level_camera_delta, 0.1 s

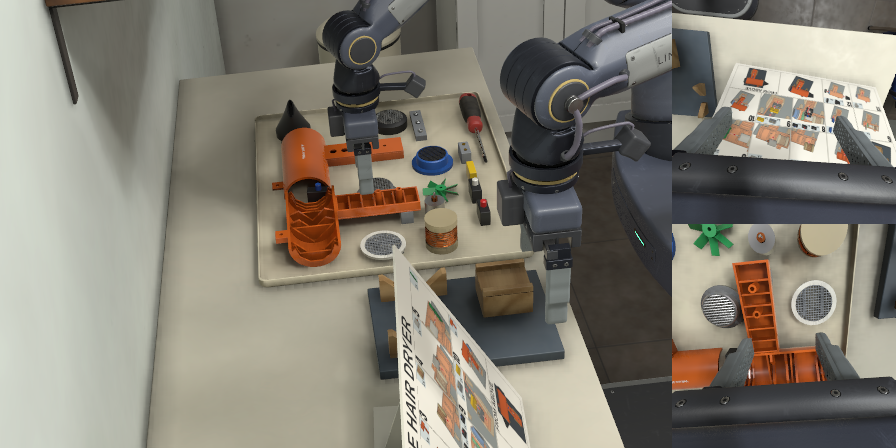R -39 932 1435, 0 100 0, 7 0 -100, 66. L 150 731 909, 0 100 0, 7 0 -100, 110. Base. Camera 1810, -5 58 81, 100 9 0

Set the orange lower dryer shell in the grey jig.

R477530522500500501500 L500500500500500500500 B500500500
